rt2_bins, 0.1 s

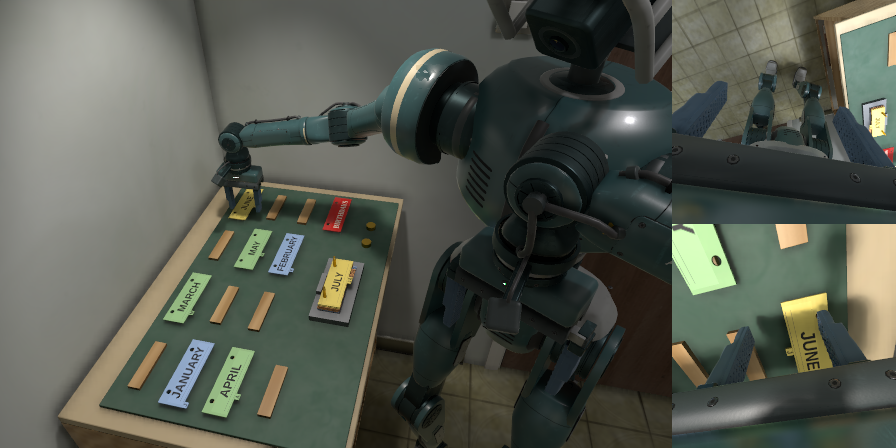R 105 -733 58, 0 1 -100, 52 -85 -1, 66. L 339 98 438, 0 0 -100, 0 -100 0, 110. Base. Camera 678 199 862, -54 -55 -64, -70 71 -2

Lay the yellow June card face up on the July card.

0 128 122 127 128 128 128 101 128 128 128 128 128 128 0 128 128 128
